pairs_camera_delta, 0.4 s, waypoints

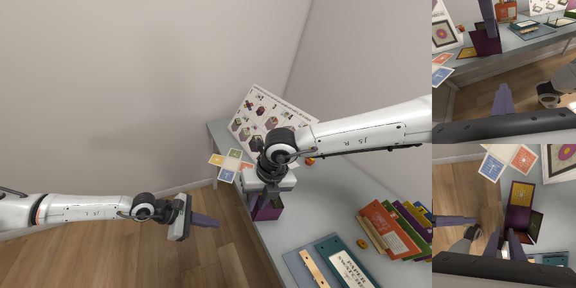R 129 201 467, -2 76 65, 100 -3 6, 23. L -1 289 521, 78 44 44, 6 66 -75, 0. Base. Camera 1315, 0 -76 -65

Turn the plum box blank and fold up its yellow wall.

R: position x=+0 y=+0 z=+0 rotation rx=+0.1 ry=+0.1 rz=+0.0 grip=-23 | L: position x=+0 y=-1 z=+0 rotation rx=+0.0 ry=-0.1 rz=+0.1 | base forward=+0 left=+0 turn_left=+0.0
